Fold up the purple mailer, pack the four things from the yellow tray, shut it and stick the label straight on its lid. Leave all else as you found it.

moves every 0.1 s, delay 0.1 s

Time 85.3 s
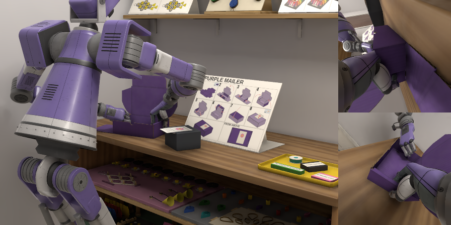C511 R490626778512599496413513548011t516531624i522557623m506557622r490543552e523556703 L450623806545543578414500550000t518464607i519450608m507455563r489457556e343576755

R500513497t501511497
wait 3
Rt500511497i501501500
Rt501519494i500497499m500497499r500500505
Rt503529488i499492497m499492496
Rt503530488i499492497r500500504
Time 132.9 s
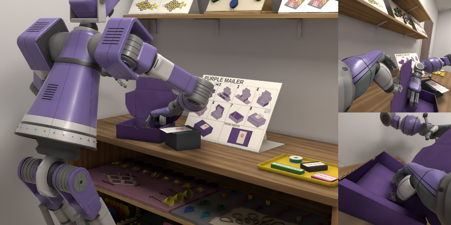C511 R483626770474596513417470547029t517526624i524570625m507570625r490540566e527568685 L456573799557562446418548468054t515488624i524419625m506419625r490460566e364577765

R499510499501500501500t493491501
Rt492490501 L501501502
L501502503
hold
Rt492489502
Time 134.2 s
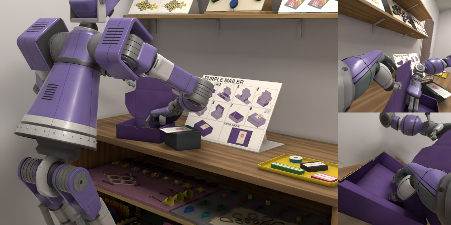C511 R483626769473595514417470547030t516525624i524570625m507570625r490540566e527568685 L465573794558562447419548467037t515477624i524426625m506426625r490460565e368579765

L503501499515500493500t500496500i500502500m500502500r500500501
L501500501516500492500t501483496i499507498m500507497r500500497
L500501500517500491500t500501500i500501500m500501500r500500499
Rt491487501 L499501499517500491500t499506501i500499501m500498501r500500501e496508491
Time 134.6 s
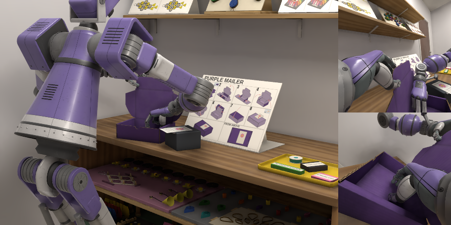C511 R482626770473595514417470547030t515525624i524570625m507570625r490540566e527568685 L468573793565565460424562478024t516471623i523431625m506432624r490460565e368582762

L499502497517500491500t497508502
L498503496517500491500t496506501
L498503495517501491500i501500500
Rt492487500 L498504495517501492500t495502500
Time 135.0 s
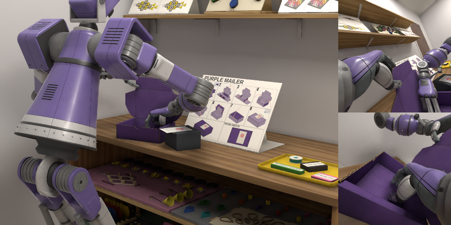C511 R482626769473595514417470547031t515524624i524570625m507570625r490540566e528568685 L467573792573564476433574495032t518477625i523430626m506431625r490460566e367586758

L499504496517500492500t494502500i501501500
L499505496517500491500t493501500
L499506496518501491500t492501500i501502500
Rt492487501 L499507496518501492500t490501500
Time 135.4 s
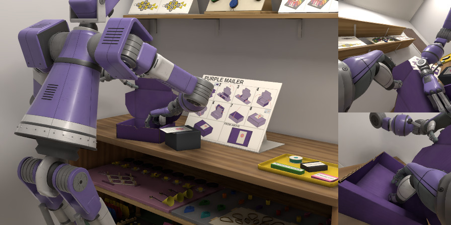C511 R482626769473595514417470547031t515524624i524570625m507570625r490540566e527568685 L466573790581558492443581514033t519477625i523428626m506431625r490460566e367591752

L499508496518501492500i502504499
L499508496518501492500t489502499
L500509497517500492500
L500509498518500491500i501505499
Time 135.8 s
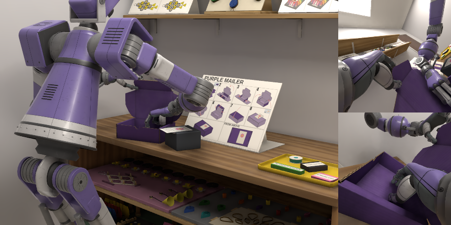C511 R482626769473595514417470547031t515524624i524570625m507570625r490540566e527568685 L465574789588548505454582535032t517476625i524428626m506431625r490460566e369595745

Rt492487501 L500509498518501492500t491502500
L500508498518501492500t495500500i500503500
L500509498518501492500t500495499m500502499r500500499
Rt492488501 L499509499517500492500t501492498i499504499m500503499r500500497
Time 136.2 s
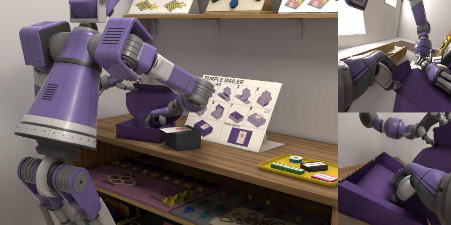C511 R482626769473595514417470547031t515524624i524570625m507570625r490540566e527568685 L464576787593533516464576555033t514477625i524429625m506430625r490460566e372599740

L499512498512500495500t501494499i499504499m500502500
Rt493488501 L499516497506500498500t500497499r500500497
L500523498r500500497
L501527502501501501500t499505501i501503500m500497501r500500503
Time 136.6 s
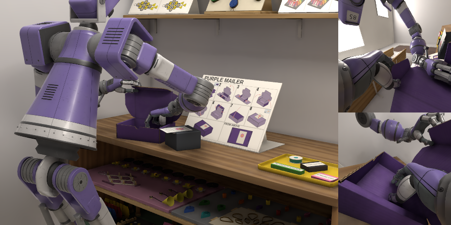C511 R482626769473595514417470547030t515524624i524570625m507570625r490540566e527568685 L463579786595522521470568567027t516472623i523427625m506433625r490460563e374601736

L504526506i501504500
L505523508i501505500
L504516506i501506499
Lt499503501i501507499
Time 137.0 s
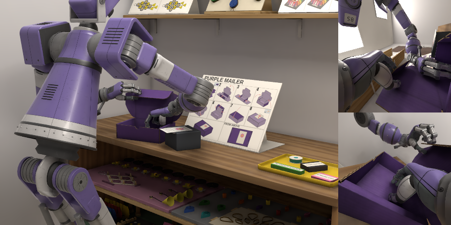C511 R482626769473595514417470547030t515524624i524570625m507570625r490540566e527568685 L464588787596521520471567568031t516474624i523426626m506430626r490460566e376602735

L502504502t499503501i500507499
hold
Li500506499
Rt493488501 Lt499503500
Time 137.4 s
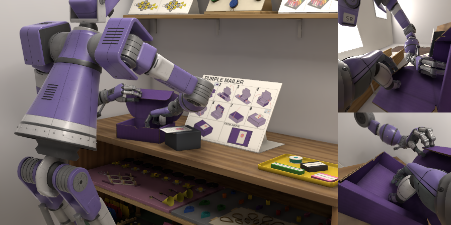C511 R482626769473595514417470547030t515524624i524570625m507570625r490540566e527568685 L464590787596522520470567568031t515475625i524429626m506430626r490460566e376602735

Li499506499
hold
L500501502
L497490499e492499501
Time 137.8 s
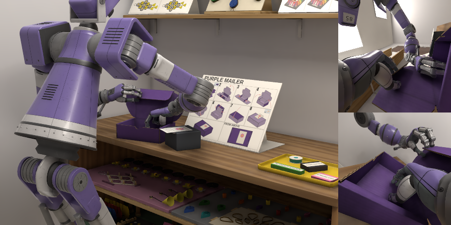C511 R482626769473595514417470547030t515525624i524570625m507570625r490540566e527568685 L464590787595522520470567568032t515477624i524431626m506430626r490460566e376602735

Rt494488502 L493478498e487497502
L485471504496500502500t500499500
L477472513492500503500i500502499
L467483520492500503500
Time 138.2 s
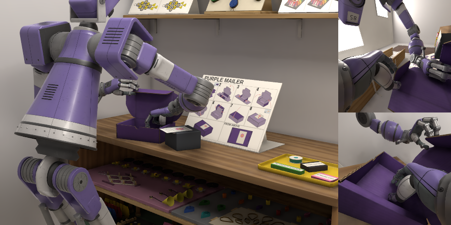C511 R483626770473595514417470547030t515525625i524570625m507570625r490540566e527568685 L460581788595525520469569565031t514478625i523434625m506430626r490460566e372600736

L460493523495500503500i500498500
L461501523496500502500i500496501
L468506522495501502500
Rt494487500 L482512522491501504500
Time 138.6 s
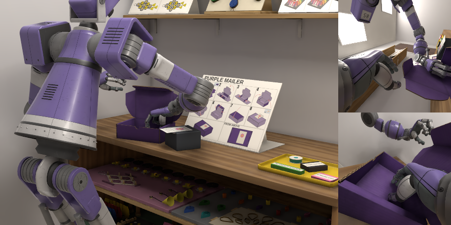C511 R483626770473595514417470547030t515525625i524570625m507570625r490540566e527568685 L444578796594530518466573560031t515477625i523432625m506430626r490460566e363596741

L495518521486501507500i500499500
L504523520484501509500
L507526520484501509500
L508528520484501509500
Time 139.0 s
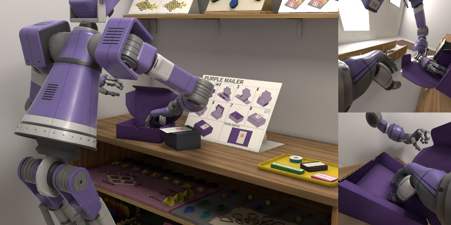C511 R483626770473595514417470547030t516524624i524570625m507570625r490540566e527568685 L441586804591541509460579546032t515477625i524430625m506430626r490460566e363593747

L508527520484500509500
L507523518486500508500
L508519514489500507500
L515515504494500504500e508497507
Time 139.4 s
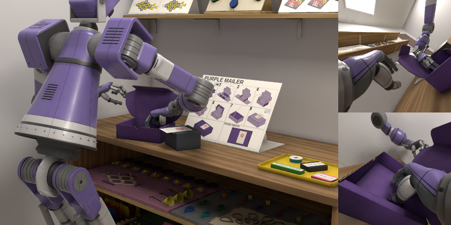C511 R483626770473595514417470547030t516524624i524570625m507570625r490540566e527568685 L444597811586552498451582529032t515477625i524430625m506430626r490460566e368589754

L523512494
Rt495487501 L519508487
L510506483
L497503481501499500500
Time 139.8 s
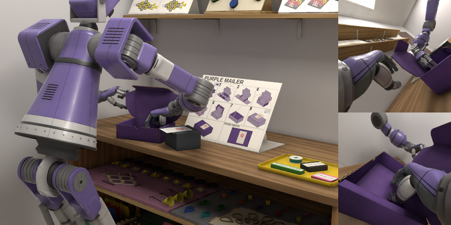C511 R483626770473595514417470547030t516525624i524570625m507570625r490540566e527568685 L451601808584554496449582526032t515477625i524430625m506430626r490460566e371590754

L490502480501498500500
L490501479502497499500
L494500479502497498500
Rt495488502 L501500477502496498500
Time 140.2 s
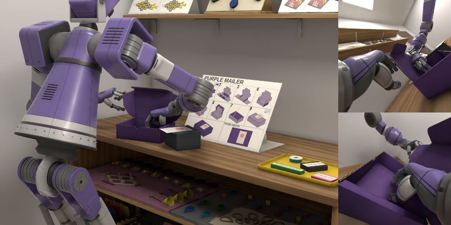C511 R482626770473595514417470547031t516524624i524570625m507570625r490540566e527568685 L448601799585553500449582526032t515477625i523431625m506430626r490460566e365594746

L507500477503496499500i501499500
L513499479503496499500
L519499482503497498500
L523499487502497498500i502496501e506506489
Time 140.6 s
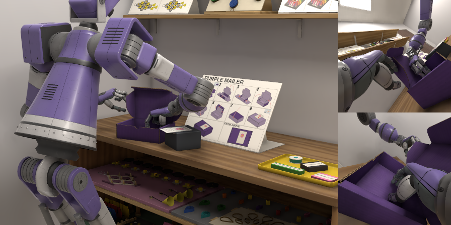C511 R482626770473595514417470547030t516524624i524570625m507570625r490540566e528568685 L451601791585552507448582525031t515477625i523433625m506430626r490460566e361598735

L524500493502497498500
L523501498502497499500i501496501
L522501502502497499500
L521502506502497499500i499500500m501496501
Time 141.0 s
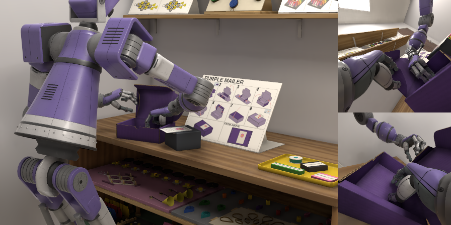C511 R483626770473595514417470547030t516524625i524570625m507570625r490540566e527568685 L459600788586550513449582526031t515477625i525429626m506434624r490460566e365600732

Rt495487501 L519503509502497499500i499501500m501495502
L512503508m500494502
Li500501500
hold
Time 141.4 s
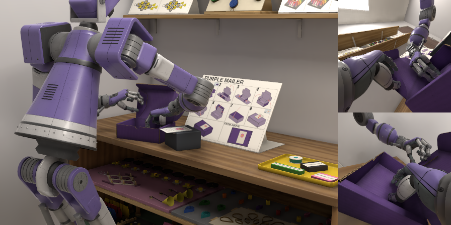C511 R483626770473595514417470547030t516525625i524570625m507570625r490540566e527568685 L465601790586548516449582526032t515477625i524430626m507430625r490460566e370601733

Lm500497501
L499500501
L487499499498503501500
Rt495486500 L472499497497505502500
L461501500496507504500m499501500
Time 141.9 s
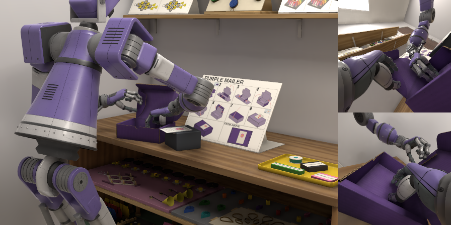C511 R483626770473595514417470547030t516525624i524570625m507570625r490540566e527568685 L461600790586549513449582526033t515477625i524430626m507427626r490460566e369601733

R500509499 L459502500496508505500
R499498497 L466501484496507510500m500502500
R497485494t496487501 L480500464498506515500m500502499e459486492
R498469491504501502500t498490501 L504501457501505518500
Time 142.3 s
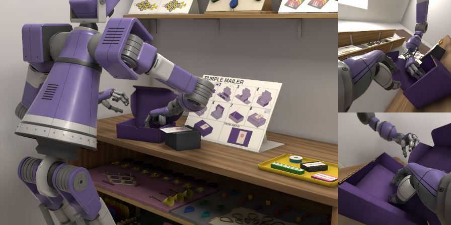C511 R482625769473595514417470547038t512516624i524570625m507570625r490540566e528568685 L446601785581559503443577527033t515477625i524430626m506429626r490460566e357597733

R500459489507502504500t502506500e516486478 L526504463504504518500
R505454487509502506500t503511500e517485471 L544507469506502518500
R512458486510502507500t503510500e513490468 L551509476506501517500
R527469485513503508500e509498462 L553512479507501516500
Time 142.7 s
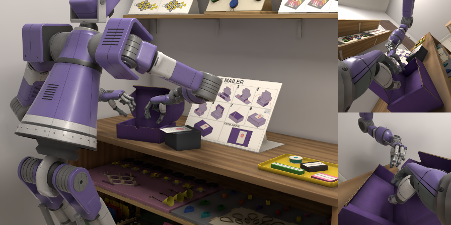C511 R483608765469592524420461545035t514520625i524570625m507570625r490540566e534562676 L458604770563578504426558534032t515477625i524430626m506430625r490460566e350593736

R543483484514504508500 L550516484506501514500
R552493483514505509500 L540526493504500510500
R555496484514505509500t500501500 L531535502503500506500
R554497485514505508500 L521536506502500503500
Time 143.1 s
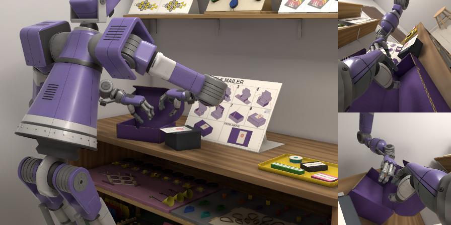C511 R500600759461581544428443541032t515523625i524570625m507570625r490540566e536563660 L476612765548587509418542538032t515477625i524430626m506430625r490460566e366595745

R553497488514504507500 L516532506502500502500
R549497498511503506500e490518506 L510524504
R543499511508503505500 L505518501500500501500
R529501519504502503500 L501515501
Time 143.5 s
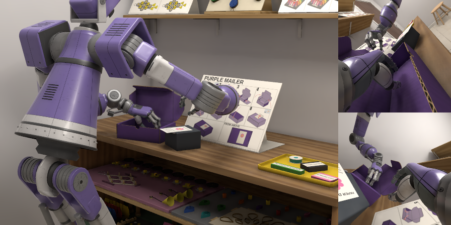C511 R521597757456568559437430533031t515524625i524570625m507570625r490540566e534568655 L481624767546588511417539539032t515477625i524430626m506430625r490460566e373597744

R517501521 L500512501
R507501514 L499512499t501501500
Lt502504501
Lt503506502
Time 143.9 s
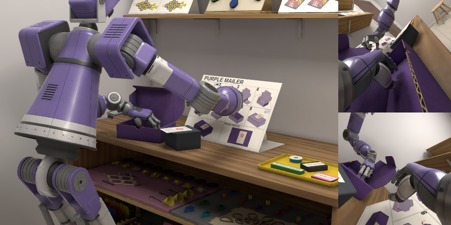C511 R527597763456566561438428532031t515524625i524570625m507570625r490540566e532571666 L481626768546588511416539539026t513471623i524430626m506430625r490460566e374598743

R501501501 Lt504508502
R501501502 Lt505509503
R503502508 Lt505511503
R505503514500500501500 Lt506512503
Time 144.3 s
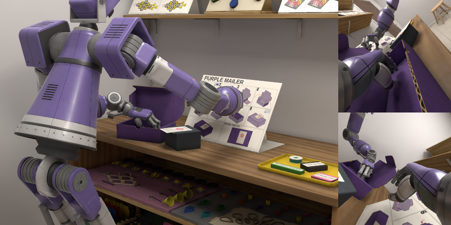C511 R528597764456566561438429532031t515524625i524570625m507570625r490540566e532570666 L481626767546588512416538539026t512471623i524430626m506430625r490460566e374598743

R506502516 Lt507513503
R504502515 Lt507513503
R493505515 Lt507514502
R481508514 Lt507515502
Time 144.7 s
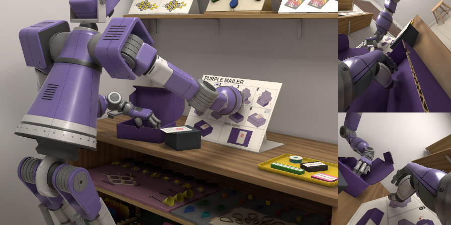C511 R529598770455565561439428532031t515524625i524570625m507570625r490540566e530570675 L481626768546588512416539539027t513472624i524430626m506430625r490460566e374598743

R478507508 Lt508516502
R482506498 Lt508516502
R487503487501501500500e503504475 Lt508517502
R490501480502502499500 Lt508518502
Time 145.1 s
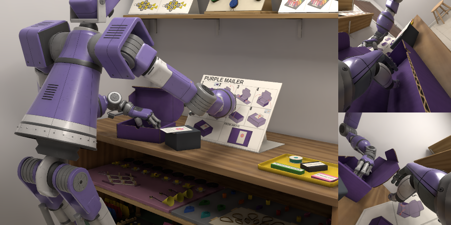C511 R521601771456565561439428532031t515524625i524570625m507570625r490540566e528573674 L482626768546588512417539539028t514472623i524430626m506430625r490460566e374598743

R488500479503502499500 Lt509518502
R486500482503503499500 Lt509518502
R481499486503503499500i500500501 Lt509519502
R477498491503503499500 Lt510519502
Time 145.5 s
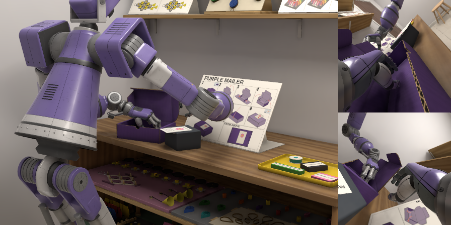C511 R515601763460564565439428533031t515524625i524570625m507570625r490540566e529575660 L482626767547588512417539539028t514473623i524430626m506430625r490460566e374598743

R475498498504503499500e491511484 Lt510520502
R475498505504503498500e489513492 Lt510520502
R476499510503503498500i501505501e491511499 Lt510521502
R479500514503503499500i501506500m500503501e494508504
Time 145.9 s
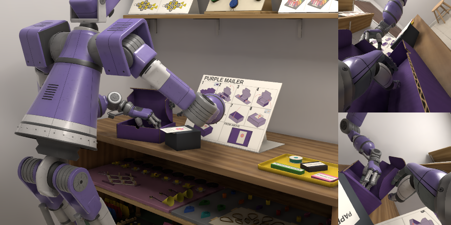C511 R506600763465562571438428532028t515524625i523567625m506566624r490540566e526579653 L482626767547588512417539539030t514475624i524430626m506430625r490460566e374598743

R481502518503502499500 Lt511519501
R487501520502502498500m501507503 Lt511518501
R493502520502502498500i500499500
R497502520502502499500m500507502 Lt511518501
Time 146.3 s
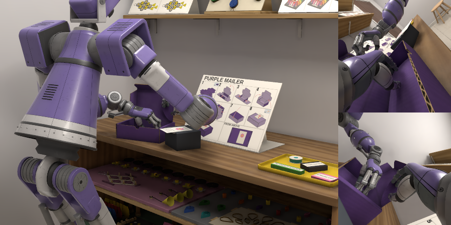C511 R500600769469560574438428532030t515524625i524572625m506567624r490540566e524582655 L482625768546588512417539539032t514477624i524430626m506430625r490460566e374598744

R500502514m500507502
Lt512517501
hold
hold
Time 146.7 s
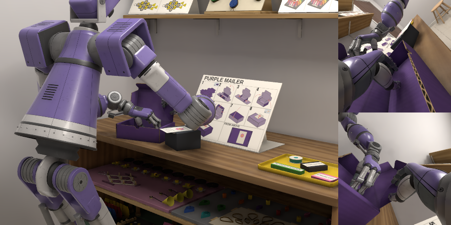C511 R500600773470559575438428532032t515524625i524570625m507572626r490540566e522583660 L482625768546588512417539539032t514477624i524430626m506430625r490460566e374598744

R505500489498498501500t500495500i500505500m500507501 Lt512517502
R513499477496496502500t500489500i500510500m499514500 Lt512516502
R527500470495494502500t500485500i500514500m499518499
R538502469495494502500m499515498e512485487 L499511498
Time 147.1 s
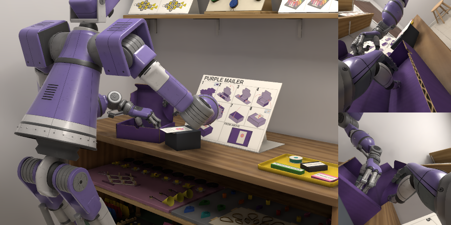C511 R503600767466561572438428532049t515516625i524578625m506583626r490540566e524582656 L482625768546588512417539539031t515476625i524430626m506430625r490460566e374598744

R544503470496496502500e512484488 L497500498e499501496
R546502468497499500500m500498500e511484485 L495487498t512516501
R544500466495503498500m500493500e511481477 L489473494499499500500
R541498465491506495500m501493500 L484463491t499500499
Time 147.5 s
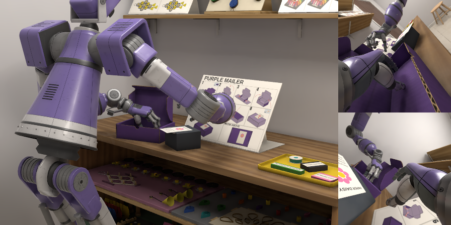C511 R521601754463564568438429533065t515508625i524585625m506592625r490540566e529576650 L480622767545588511416538539044t525489626i524430626m506430625r490460566e374598743

R541498463489508494500m501496500 L476458489t491489499
R540499463489509494500m500498500 L470457491t490487499
R539500464489508494500e509470474 L461467500499500502500t493490499
R539499465488508493500 L454479510500501505500
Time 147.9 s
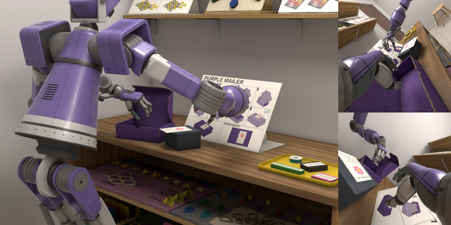C511 R538600738476576561437440550063t515508625i524585625m506586625r490540566e533565638 L470604763546588512416538538035t517480625i524430626m506430625r490460566e365595745

R539499465488508493500 L451487518500501506500
R541499464489509493500 L449490522500501506500e462475506
R539501465489508494500 L452493521500501506500e466476502
R539500466489508494500 L456494519499500505500
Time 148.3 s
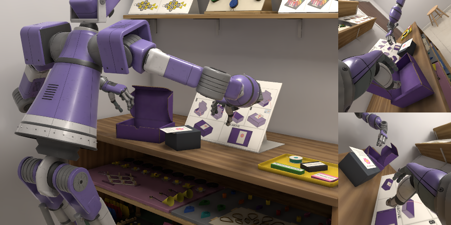C511 R555600723491586550439456566063t515508625i524585625m506586625r490540566e535553629 L449599771539591512414531539032t515476625i524430626m506430625r490460566e349585748

R540499465489508494500 L464496516497497504500
R540500465489508494500 L473499512495494502500
R539500466489509494500 L481500509493490500500
R539500466489509493500 L483500508491486500500
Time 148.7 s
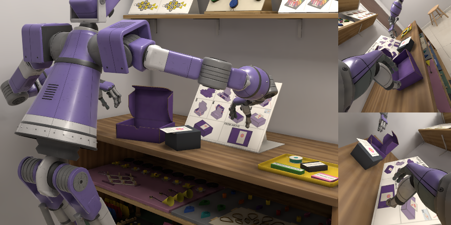C511 R573600708504593536445472578063t515508625i524585625m506586625r490540566e536544625 L435597776534593510410530533032t515476625i524430626m506430625r490460566e337577747

R541499464488508493500 L483501507489483499500
R540499465488508493500 L483501507489483499500
R536500468489508494500 L484501507489484499500
R531501473491507495500 L484501507489484499500
